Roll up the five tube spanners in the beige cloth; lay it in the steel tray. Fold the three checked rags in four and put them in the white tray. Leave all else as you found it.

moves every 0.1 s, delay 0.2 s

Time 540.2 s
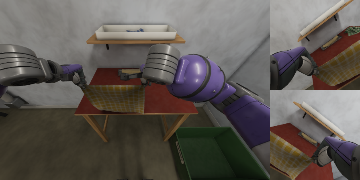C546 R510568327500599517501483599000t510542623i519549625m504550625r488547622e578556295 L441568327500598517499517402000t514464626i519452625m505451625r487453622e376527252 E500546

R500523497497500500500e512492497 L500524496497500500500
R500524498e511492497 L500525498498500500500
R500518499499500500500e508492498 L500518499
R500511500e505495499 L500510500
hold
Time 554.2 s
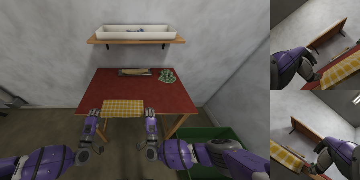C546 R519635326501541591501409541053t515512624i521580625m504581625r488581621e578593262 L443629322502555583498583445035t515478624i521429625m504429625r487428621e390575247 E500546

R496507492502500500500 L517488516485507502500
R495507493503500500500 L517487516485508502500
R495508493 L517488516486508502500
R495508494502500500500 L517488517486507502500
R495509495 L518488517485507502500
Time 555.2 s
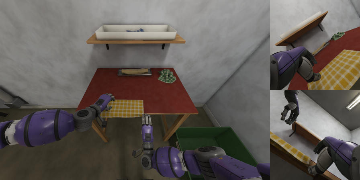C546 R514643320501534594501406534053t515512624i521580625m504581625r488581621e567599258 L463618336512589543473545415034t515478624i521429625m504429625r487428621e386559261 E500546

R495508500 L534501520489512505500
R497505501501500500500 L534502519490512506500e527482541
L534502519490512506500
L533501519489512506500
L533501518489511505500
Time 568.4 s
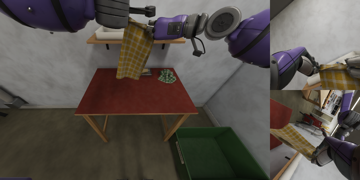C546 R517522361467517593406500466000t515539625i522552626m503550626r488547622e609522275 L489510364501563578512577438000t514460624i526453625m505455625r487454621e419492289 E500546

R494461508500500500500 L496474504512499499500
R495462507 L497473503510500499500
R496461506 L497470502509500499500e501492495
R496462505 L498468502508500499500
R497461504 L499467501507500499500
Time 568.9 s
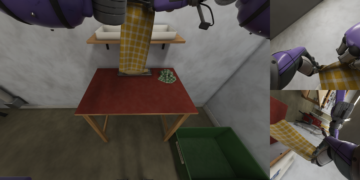C546 R515502365467517593406500467000t515539625i522552626m503550626r488547622e604513280 L487496366501545589515588455000t514460624i526453625m505455625r487454621e418491288 E500546

R498461503 L498468502507499499500
R498461502 L498468502507499499500e503492496
R498461502 L499467502507500499500e503491495
R498461502 L499466501507500499500e503491495
R498461502 L498467501507500499500e504492496
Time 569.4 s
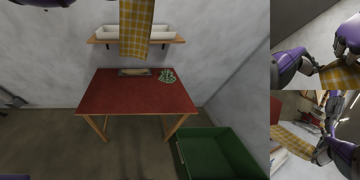C546 R514482367467517593406500467000t515539625i522552626m503549626r488547622e597504283 L486479368501533594517593467000t514460624i526453625m505455625r487454621e419487286 E500546

R498462503 L498467502507500499500
R498461502 L498467501508500499500
R498470502 L498475501506499499500
R498477501 L499482501504499499500
R499487501 L500490501
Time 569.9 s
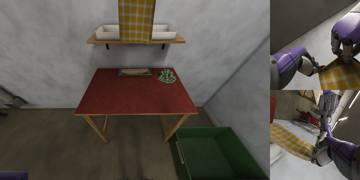C546 R513462368467517593406500467000t515539625i522552626m503549626r488547622e587494285 L485461368502521598519596479000t514459624i526453625m505455625r487454621e421483284 E500546

hold
L500500500501501500500
hold
L500500500500500500500
hold
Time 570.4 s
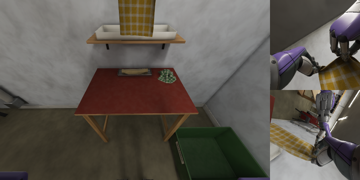C546 R512456368467517593406500467000t515539625i522552626m503549626r488547622e583490286 L485456369501517599520597483000t514459624i526453625m505455625r487454621e422482284 E500546

hold
hold
E500493
E500471
E500440
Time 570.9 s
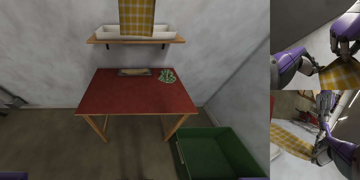C546 R512456368467517593406500467000t515539625i522552626m503549626r488547622e583490286 L485456369501517599520597483000t514459624i526453625m505455625r487454621e422482284 E500546

E500415
E500408
E500425
hold
hold
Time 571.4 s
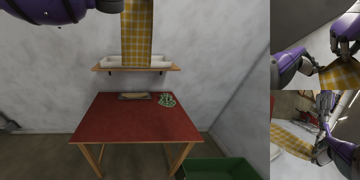C529 R512462365467517593406500467000t515539625i522552626m503549626r488547622e583497283 L485462366501517599520597483000t514459624i526453625m505454625r487454621e422489281 E500529

hold
hold
hold
hold
hold
B502501500
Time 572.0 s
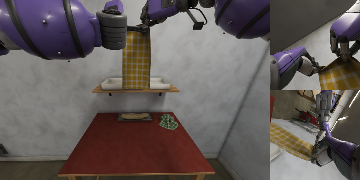C520 R512466364467517593406500467000t515539625i522552626m503549626r488547622e583501282 L485466365501517599520597483000t514459624i526453625m505454625r487454621e422493280 E500520

B509504500
B518509500
B528515499
B537520499
B546525499
B551527500
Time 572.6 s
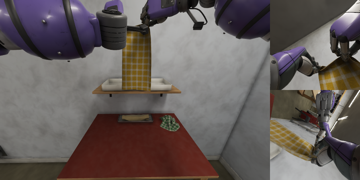C520 R512466364467517593406500467000t515539625i522552626m503549626r488547622e582501283 L485466365501517599520597484000t514459624i526453625m505455625r487454621e421493281 E500520

B556530499
R501500500 B560532499
B561532499
B560532499
B558531499
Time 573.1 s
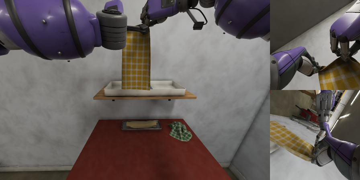C520 R512466364467517593406500467000t515539625i522552626m503549626r488547622e582501283 L485466365501517599520597483000t514459624i526453625m505454625r487454621e421493280 E500520

B556530499
B551527499
B544523499
B536519499
B526514500
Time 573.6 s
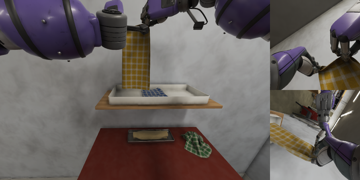C520 R512466364467517593406500467000t515539625i522552626m503549626r488547622e583501282 L485466365501517599520597483000t514459624i526453625m505454625r487454621e422493280 E500520

B516509500
B507504500
hold
hold
hold
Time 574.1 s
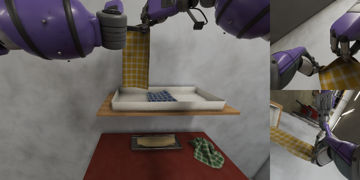C520 R512466364467517593406500467000t515539625i522552626m503549626r488547622e583501282 L485466365501517599520597483000t514459624i526453625m505454625r487454621e422493279 E500520

hold
hold
hold
hold
hold
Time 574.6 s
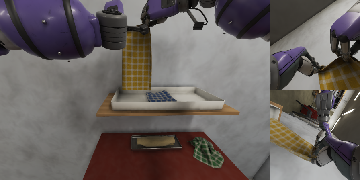C520 R512466364467517593406500467000t515539625i522552626m503549626r488547622e583501282 L485466365501517599520597483000t514459624i526453625m505454625r487454621e422493280 E500520

hold
hold
hold
hold
hold
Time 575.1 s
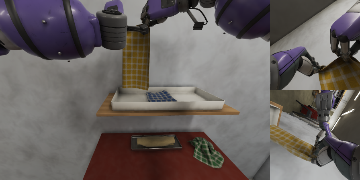C520 R512466364467517593406500467000t515539625i522552626m503549626r488547622e583501282 L485466365501517599520597483000t514459624i526453625m505454625r487454621e422493280 E500520

hold
hold
hold
hold
hold
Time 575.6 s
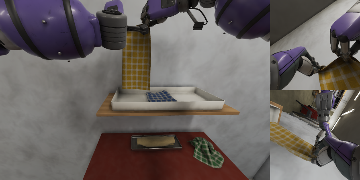C520 R512466364467517593406500467000t515539625i522552626m503549626r488547622e583501282 L485466365501517599520597483000t514459624i526453625m505454625r487454621e422493280 E500520

hold
hold
hold
hold
hold
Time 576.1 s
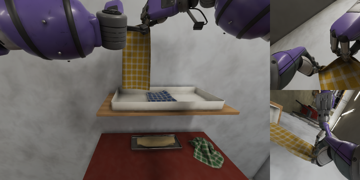C520 R512466364467517593406500467000t515539625i522552626m503549626r488547622e583501282 L485466365501517599520597483000t514459624i526453625m505454625r487454621e422493280 E500520

R499501505 L499501505
R497502510 L497502510500500501500
R495505517500501500500 L495505517500500502500
R495506522 L494506522500500502500
R494506525500502500500 L494507524500501502500e504506507
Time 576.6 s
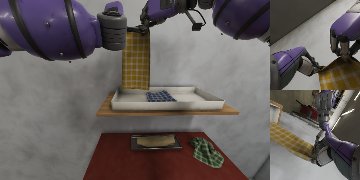C520 R511466366467517593406500467000t515539625i522552626m503549626r488547622e581501283 L484467367501517599519597483000t514459624i526453625m505454625r487454621e422494281 E500520

R494506525 L494506524500501502500e503505505
R494507523 L494507523500500502500
R496509522500501500500 L496509522499500501500
R498512522500502500500 L498512522498500501500
R499514521 L499514521
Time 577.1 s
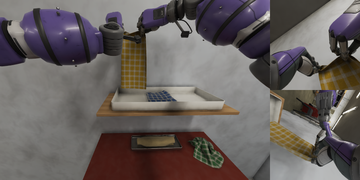C520 R509470378469517594405500468000t515539625i522552626m503549626r488547622e571502289 L481470379501517599516597483000t514459624i526453625m505454625r487454621e423497284 E500520

R500515520 L500515519498500500500
R500515519500501500500 L500515518498500500500e508506507
R500512515 L500512515498500500500e507504505
R500509511500501500500 L500508511e505504504
L500503505e503502502
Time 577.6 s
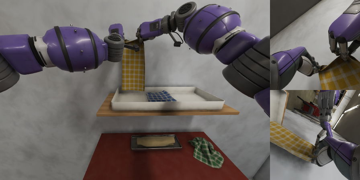C520 R508477388470517594405500470000t515539625i522552626m503549626r488547622e561504293 L481476389501520598515597480000t514459624i526453625m505454625r487454621e427502289 E500520

R500502502
hold
hold
hold
hold
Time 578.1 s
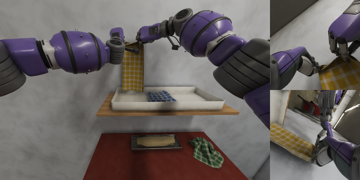C520 R508479392471517594404500471000t515539625i522552626m503549626r488547622e558505294 L481479392501521598515597479000t514459624i526453625m505454625r487454621e428503290 E500520

R501499499
L500499499
R501499499
L500500499
hold
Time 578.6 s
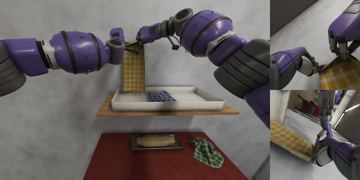C520 R508479392471517594404500471000t515539625i522552626m503549626r488547622e558505294 L481479392501522598515597479000t514459624i526453625m505454625r487454621e428503290 E500520

R500500500
hold
hold
hold
hold
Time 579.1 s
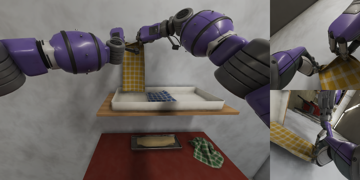C520 R508479392471517594404500471000t515539625i522552626m503549626r488547622e558505294 L481479392501522598515597479000t514459624i526453625m505454625r487454621e428503290 E500520

hold
hold
hold
hold
hold
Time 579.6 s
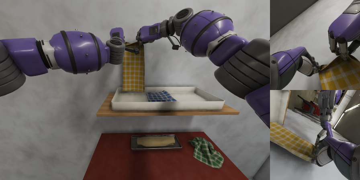C520 R508479392471517594404500471000t515539625i522552626m503549626r488547622e558505294 L481479392501522598515597479000t514459624i526453625m505454625r487454621e428503290 E500520

hold
R500504500 L500504500499500500500
R500509499 L500509499498500500500
R501515499 L500515499496500500500
R501518497 L500518498496500500500
R500519494499500500500 L499518494496500500500
R500517489498500499500 L499517489496500500500e491499496
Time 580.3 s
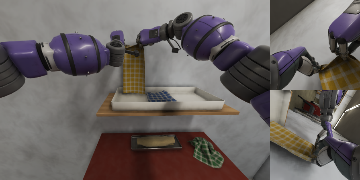C520 R508484392472517594404500471000t515539625i522552626m503549626r488547622e563508294 L481484392501525597515596475000t514459624i526453625m505454625r487454621e427503290 E500520

R500516486497500499500 L500515486496500500500
R500515485497500499500 L500515485497500500500
R500516485497500499500 L500516486496500500500
R500515485497499499500 L500515486496500501500
R500515484497499499500 L500514484495500501500
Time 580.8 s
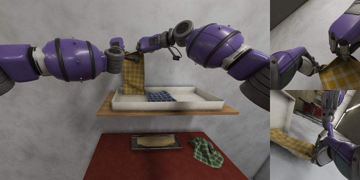C520 R508493386472521594404500472000t515539625i522552626m503549626r488547622e575513292 L481493386501531595515594469000t514459624i526453625m505454625r487454621e423504289 E500520

R500515484 L500514484495500500500e491497494
R500514484498500500500 L500514484496500500500e493497495
R500514484497500500500 L500514485496500500500
R500513484497500499500 L499513484495500500500
R500514484497500499500 L499514485494500500500
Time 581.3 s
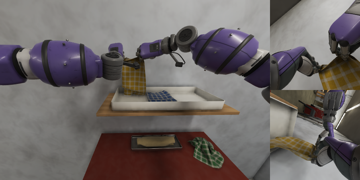C520 R508501377472526593404500471000t515539625i522552626m503549626r488547622e585514288 L481501377501538592514591462000t514459624i526453625m505454625r487454621e418504286 E500520

R500515484497500499500 L500515485494500500500
R500515485497500499500 L500515485494500500500
R500515485496500499500 L500515485494500500500e495498496
R500515485496500498500 L500515485495500500500e497497496
R500515484496500498500 L500515485494500500500
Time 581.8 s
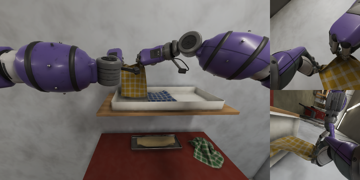C520 R508508369473531591404500471000t515539625i522552626m503550626r488547622e592515284 L481508369501547588515587453000t514459624i526453625m505454625r487454621e415504284 E500520

R500514484496499499500 L499514485494500500500
R500517485496500499500 L499516485494500500500
R500516485497500499500 L500515485494500500500
R500515485497500499500 L501515485494500501500
R500514485 L500514486495499501500
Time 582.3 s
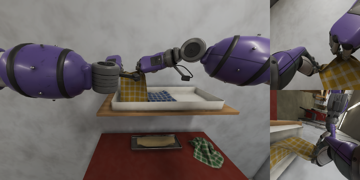C520 R508517361474537589404500471000t515539625i522552626m503550626r488547622e597515280 L481517361501556583515582445000t514459624i526453625m505454625r487454621e412504283 E500520

R500512488498500499500 L500512488496500500500
R500508491 L500509491496500500500
R500504496499500500500
L500501499
Le501497499
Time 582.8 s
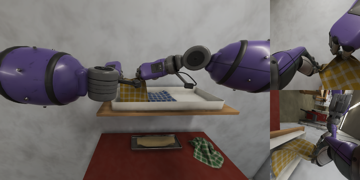C520 R508523354474540588404500471000t515539625i522552626m503550626r488547622e600515276 L481523355501562578514577438000t514459624i526453625m505454625r487454621e411505282 E500520

R500500500
hold
hold
hold
hold
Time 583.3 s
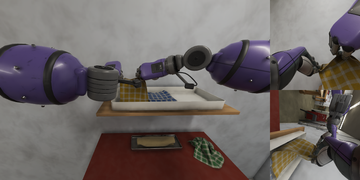C520 R508523354474541587404500471000t515539625i522552626m503550626r488547622e600515276 L481523354500562578514577438000t514459624i526453625m505454625r487454621e411504282 E500520

hold
R500498500 L500498499
R500495499e499494498 L500495498
R500491497 L500491497
R500489496 L500489497
R500488497 L500489497501500500500
R500488498 L499489498
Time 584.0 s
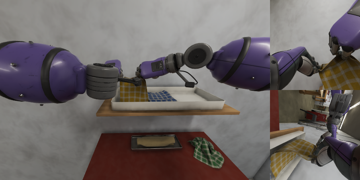C520 R508521353474541587404500471000t515539625i522552626m503550626r488547622e600513275 L481521353500562578514577438000t514459624i526453625m505454625r487454621e411503281 E500520

R500488498 L499488498
R500488497 L500487497
R501488497 L500488497501500500500e501494496
R501489498 L500489498e501494496
R500490499 L500490498e501494496
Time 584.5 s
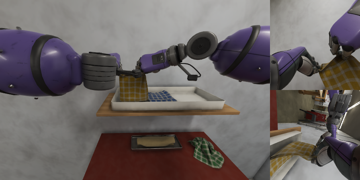C520 R508515352474541587404500471000t515539625i522552626m503550626r488547622e600511275 L481515352501562579514578439000t514459624i526453625m505454625r487454621e410501279 E500520

R500494500 L500494499
L500497500501500500500
R500498499
hold
hold
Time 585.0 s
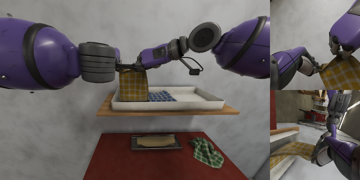C520 R508511352474541587404500471000t515539625i522552626m503550626r488547622e599509275 L481510352500561579514579440000t514459624i526453625m505454625r487454621e411499278 E500520

hold
R500504500 L500504499
R501509499 L500509499499500500500
R501516499 L501516499
R501520499 L501520499499500500500
R501521500499500500500 L501521500498500500500e501505504
